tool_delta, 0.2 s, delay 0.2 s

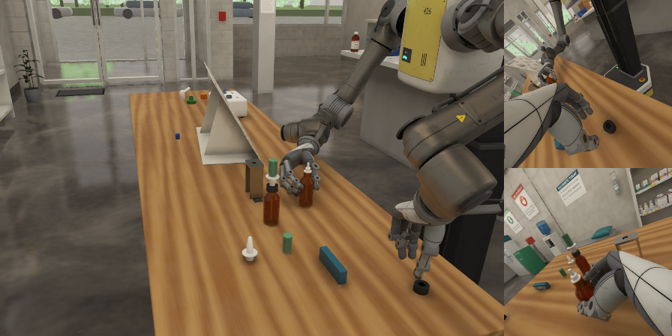R 145 446 976, 26 47 -84, -95 0 -30, 31, tips 14 25 134, 26 71 135, 7 73 135, -10 71 131. L 297 434 632, -1 100 0, 3 0 -100, 41, tips 14 -22 134, 25 -80 135, 7 -80 135, -11 -43 72. Base. Camera 500, 1 38 93, 100 -1 0

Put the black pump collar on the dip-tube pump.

R497500502500500500485t502533489i497483494m500489497r500495499 L514500526501501501501t500500500i500499500m500500500r500499499 B500500500
